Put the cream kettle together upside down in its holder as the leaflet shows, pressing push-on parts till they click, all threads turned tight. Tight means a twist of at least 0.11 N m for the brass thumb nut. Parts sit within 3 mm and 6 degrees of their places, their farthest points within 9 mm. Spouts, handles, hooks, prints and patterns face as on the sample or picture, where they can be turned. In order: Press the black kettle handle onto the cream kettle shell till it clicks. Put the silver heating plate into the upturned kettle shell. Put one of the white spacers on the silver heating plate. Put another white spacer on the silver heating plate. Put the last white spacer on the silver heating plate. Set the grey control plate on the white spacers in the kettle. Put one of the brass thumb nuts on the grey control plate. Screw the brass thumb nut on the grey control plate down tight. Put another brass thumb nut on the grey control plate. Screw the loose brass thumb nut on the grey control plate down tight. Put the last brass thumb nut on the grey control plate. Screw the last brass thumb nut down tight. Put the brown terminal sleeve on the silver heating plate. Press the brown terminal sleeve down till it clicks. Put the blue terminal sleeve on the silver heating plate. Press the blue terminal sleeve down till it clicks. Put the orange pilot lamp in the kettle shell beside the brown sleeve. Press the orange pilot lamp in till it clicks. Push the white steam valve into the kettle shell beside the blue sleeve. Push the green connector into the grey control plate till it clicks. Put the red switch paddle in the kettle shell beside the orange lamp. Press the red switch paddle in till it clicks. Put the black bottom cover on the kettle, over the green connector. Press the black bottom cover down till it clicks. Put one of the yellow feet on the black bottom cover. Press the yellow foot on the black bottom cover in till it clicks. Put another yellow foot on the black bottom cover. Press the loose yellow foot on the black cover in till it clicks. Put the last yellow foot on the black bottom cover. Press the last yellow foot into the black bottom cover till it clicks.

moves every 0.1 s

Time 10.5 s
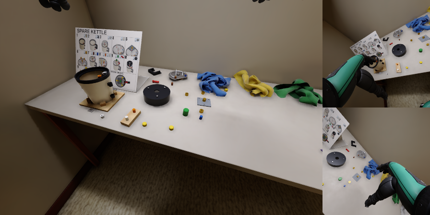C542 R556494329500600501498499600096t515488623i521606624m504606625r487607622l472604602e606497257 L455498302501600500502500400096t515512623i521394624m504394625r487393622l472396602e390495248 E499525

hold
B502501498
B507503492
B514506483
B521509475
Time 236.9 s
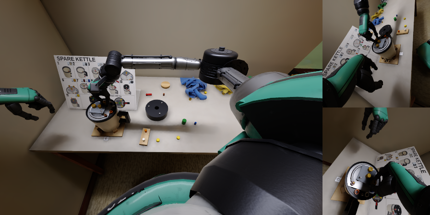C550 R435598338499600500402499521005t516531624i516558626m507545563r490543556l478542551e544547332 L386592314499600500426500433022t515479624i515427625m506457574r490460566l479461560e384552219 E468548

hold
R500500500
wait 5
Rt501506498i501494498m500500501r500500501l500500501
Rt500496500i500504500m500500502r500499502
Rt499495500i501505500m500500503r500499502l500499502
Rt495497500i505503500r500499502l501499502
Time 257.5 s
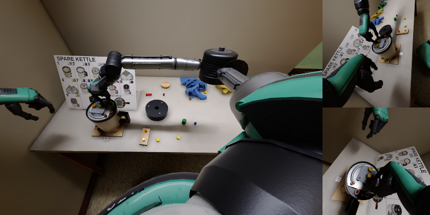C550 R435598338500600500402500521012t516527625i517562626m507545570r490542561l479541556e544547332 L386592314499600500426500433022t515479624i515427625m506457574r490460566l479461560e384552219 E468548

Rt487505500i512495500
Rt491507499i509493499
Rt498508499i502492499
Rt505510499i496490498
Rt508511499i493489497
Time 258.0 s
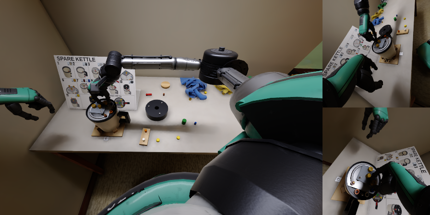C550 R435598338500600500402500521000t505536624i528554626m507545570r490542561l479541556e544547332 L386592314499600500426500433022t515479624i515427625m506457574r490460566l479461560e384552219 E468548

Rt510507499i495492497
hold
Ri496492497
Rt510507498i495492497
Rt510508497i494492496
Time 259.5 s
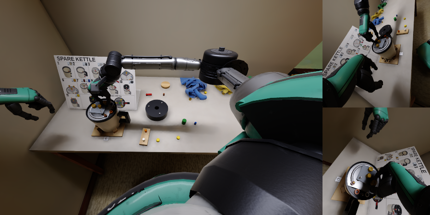C550 R435598338500600500402500521012t514527625i519562626m507545570r490542561l479541556e544547332 L386592314499600500426500433022t515479624i515427625m506457574r490460566l479461560e384552219 E468548

Rt488506500i511494500
Rt495508499i505493499
Rt503510499i498491498
Rt508512498i494489497
Rt510508499i494490497
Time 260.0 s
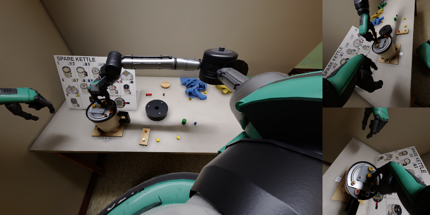C550 R435598338500600500402500521000t506536624i527554626m507545570r490542561l479541556e544547332 L386592314499600500426500433022t515479624i515427625m506457574r490460566l479461560e384552219 E468548

Ri495492497
Rt509507499i495492497
Rt509508498
Rt510508497i495491496
Rt510509497i495491496
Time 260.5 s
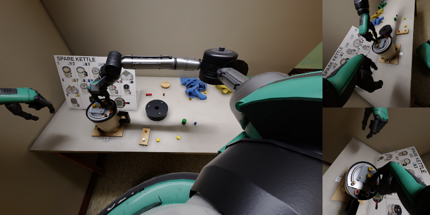C550 R435598338500600500402499521003t509533625i524556626m507545570r490542561l479541556e544547332 L386592314499600500426500433022t515479624i515427625m506457574r490460566l479461560e384552219 E468548

Rt510510497i495490496
Ri496489496
Rt507512496
Rt503500499i498500499
Rt502498499i499502499
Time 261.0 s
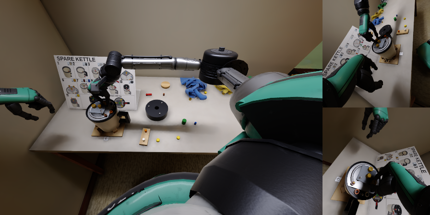C550 R435598338500600500402500521006t517531625i516558626m507545570r490542561l479541556e544547332 L386592314499600500426500433022t515479624i515427625m506457574r490460566l479461560e384552219 E468548

Rt501496500i499505500
Rt499497500i501504500
Rt493498500i506502500
Rt488502500i511498500
Rt487505500i512494500
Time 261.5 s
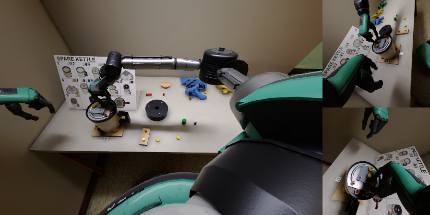C550 R435598338500600500402500521011t511528625i522562626m507545570r490542561l479541556e544547332 L386592314499600500426500433022t515479624i515427625m506457574r490460566l479461560e384552219 E468548

Rt492507500i507493500
Rt499508500i500492499
Rt506511499i495489498
Rt509512498i494488497
Rt509506499i495492497
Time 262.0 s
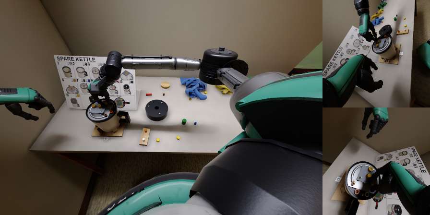C550 R435598338500600500402500521000t506536625i527553626m507545570r490542561l479541556e544547332 L386592314499600500426500433022t515479624i515427625m506457574r490460566l479461560e384552219 E468548

Rt509506499
Rt509507498i495492496
Rt510507497i495492496
Rt510508497i495491496
Rt510509497i495491496
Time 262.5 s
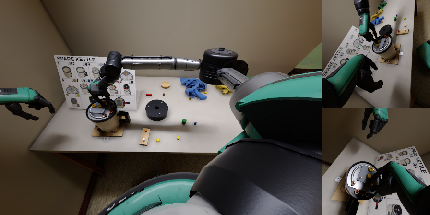C550 R435598338500600500402500521003t510533624i522556626m507545570r490542561l479541556e544547332 L386592314499600500426500433022t515479624i515427625m506457574r490460566l479461560e384552219 E468548

Rt510511497i496490496
hold
Rt508512496i499489496
Rt503499500i498501500
Rt502496500i498504500
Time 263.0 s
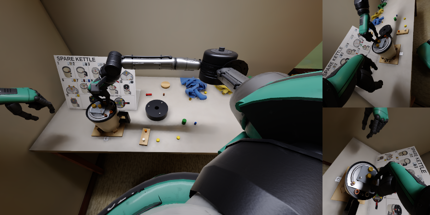C550 R435598338500600500402500521006t516530625i516558626m507545570r490542561l479541556e544547332 L386592314499600500426500433022t515479624i515427625m506457574r490460566l479461560e384552219 E468548

Ri500505500
Rt497498500i504503500
Rt491501500i509500500
Rt487504500i512496500
Rt489506500i510494500
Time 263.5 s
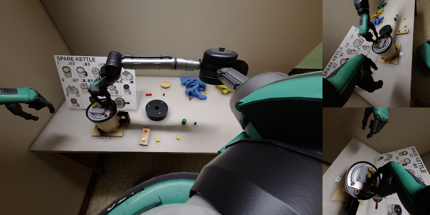C550 R435598338500600500402500521010t509529625i524561626m507545570r490542561l479541556e544547332 L386592314499600500426500433022t515479624i515427625m506457574r490460566l479461560e384552219 E468548

Rt496507499i503493499
Rt504510499i497490498
Rt509512498i494488497
Rt510507499i495491497
Ri495492497
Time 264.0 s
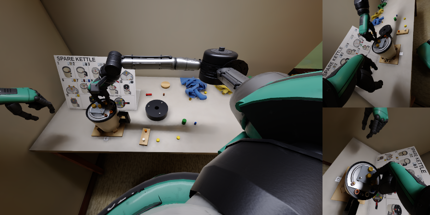C550 R435598338500600500402500521000t507535625i527554626m507545570r490542561l479541556e544547332 L386592314499600500426500433022t515479624i515427625m506457574r490460566l479461560e384552219 E468548

Rt509507498
Rt509508498i495492496
Rt510508497i495492496
Ri495491496
Rt510510497i495490496
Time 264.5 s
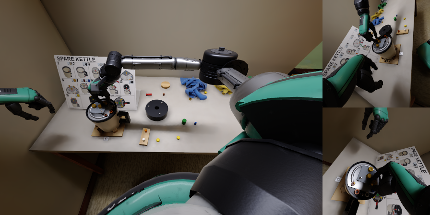C550 R435598338500600500402500521004t510532624i522557626m507545570r490542561l479541556e544547332 L386592314499600500426500433022t515479624i515427625m506457574r490460566l479461560e384552219 E468548

Rt510511497
Ri498489496
Rt505500500i498501500
Rt503498500i498503500
Rt502496500i499505500
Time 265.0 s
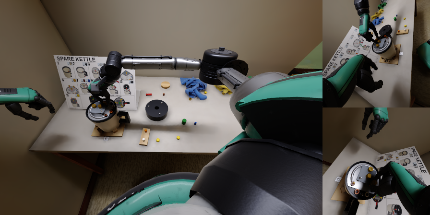C550 R435598338500600500402500521008t517530625i516559626m507545570r490542561l479541556e544547332 L386592314499600500426500433022t515479624i515427625m506457574r490460566l479461560e384552219 E468548

Rt499497499i502503499
Rt493499500i507501500
Rt488503499i512498500
Rt487506500i511495500
Rt493507500i506494500
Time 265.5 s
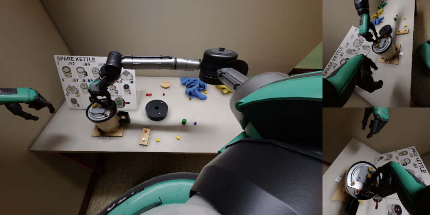C550 R435598338500600500402500521008t506530624i527560626m507545570r490542561l479541556e544547332 L386592314499600500426500433022t515479624i515427625m506457574r490460566l479461560e384552219 E468548

Rt501509500i499491499
Rt507511498i495489497
Rt509511498i494488496
Rt509507499i495492497
Rt509506499
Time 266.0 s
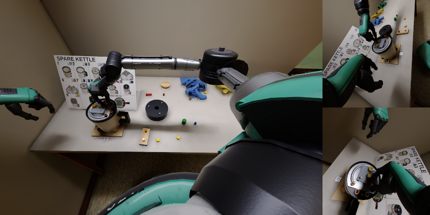C550 R435598338500600500402500521000t506535625i526554626m507545570r490542561l479541556e544547332 L386592314499600500426500433022t515479624i515427625m506457574r490460566l479461560e384552219 E468548

Rt510507498i495492497
Rt510508498
Rt511509497i495492496
Rt511510497i495491496
Rt511511497
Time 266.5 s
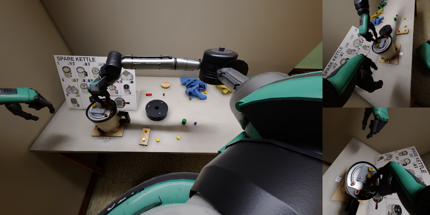C550 R435598338500600500402500521004t510532625i520557626m507545570r490542561l479541556e544547332 L386592314499600500426500433022t515479624i515427625m506457574r490460566l479461560e384552219 E468548

Ri498489496
Rt508513496
Rt504499499i498502500
Rt503496499i498505500
Rt501496500i500505500
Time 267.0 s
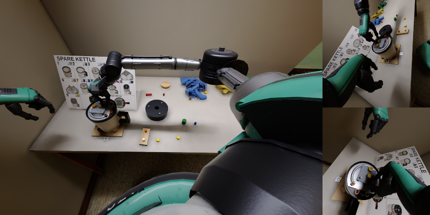C550 R435598338500600500402500521008t517529624i516560626m507545570r490542561l479541556e544547332 L386592314499600500426500433022t515479624i515427625m506457574r490460566l479461560e384552219 E468548

Rt495498500i505503500
Rt489501500i510499500
Rt487505500i512495500
Rt491507500i509493500
Rt498508500i502492499
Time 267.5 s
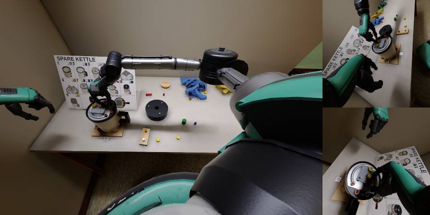C550 R435598338500600500402500521006t505531625i529558626m507545570r490542561l479541556e544547332 L386592314499600500426500433022t515479624i515427625m506457574r490460566l479461560e384552219 E468548

Rt505510499i496490498
Rt508511498i493488496
Rt510507499i495492497
hold
Ri496492497
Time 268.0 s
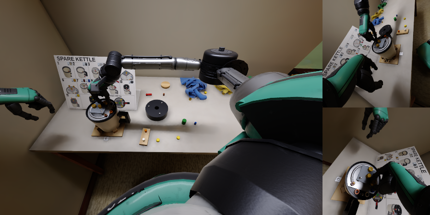C550 R435598338500600500402500521000t507535625i526554626m507545570r490542561l479541556e544547332 L386592314499600500426500433022t515479624i515427625m506457574r490460566l479461560e384552219 E468548

Rt510508498i495492497
Rt510508497i494492496
Rt511509497
Ri496490496
Rt510511496i497489496
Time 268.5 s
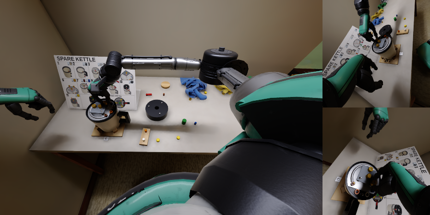C550 R435598338500600500402500521005t511531625i520557626m507545570r490542561l479541556e544547332 L386592314499600500426500433022t515479624i515427625m506457574r490460566l479461560e384552219 E468548

Rt509512496i498489496
Rt505500500i498501500
Rt503497500i499504500
Rt501496500i499505500
Rt497497499i502503499
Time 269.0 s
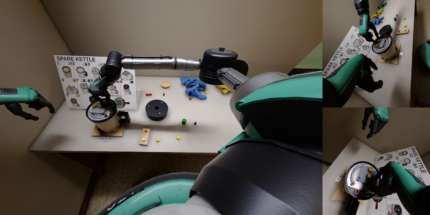C550 R435598338500600500402500521010t518528625i516561626m507545570r490542561l479541556e544547332 L386592314499600500426500433022t515479624i515427625m506457574r490460566l479461560e384552219 E468548

R500500500t491500500i508501500
Rt487504500i512497500
Rt488506500i511494500
Rt495507499i505493499
Rt503510499i498491498
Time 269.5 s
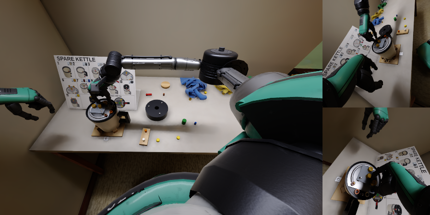C550 R435598338500600500402500521005t503531625i529557626m507545570r490542561l479541556e544547332 L386592314499600500426500433022t515479624i515427625m506457574r490460566l479461560e384552219 E468548

Rt508512498i494489497
Rt510508500
Rt509507499
Ri496492497
Rt509507498i495492497
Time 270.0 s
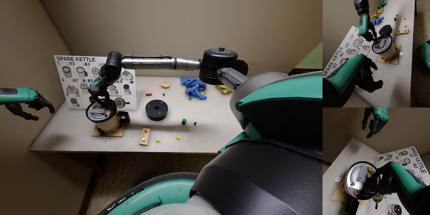C550 R435598338500600500402500521000t507535625i526555626m507545570r490542561l479541556e544547332 L386592314499600500426500433022t515479624i515427625m506457574r490460566l479461560e384552219 E468548

Rt510507497i494492496
Rt510508497
Rt510510497i495490496
Rt510511497
hold
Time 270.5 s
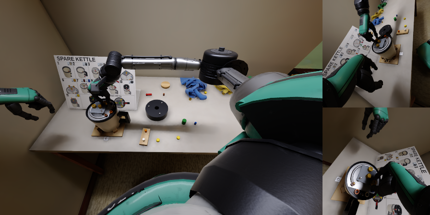C550 R435598338500600500402500521005t513531625i517558626m507545570r490542561l479541556e544547332 L386592314499600500426500433022t515479624i515427625m506457574r490460566l479461560e384552219 E468548

Rt505500500i498500500
Rt503498500i498502500
Rt503496500i499504500
Rt500497499i501503499
Rt494499500i506502500
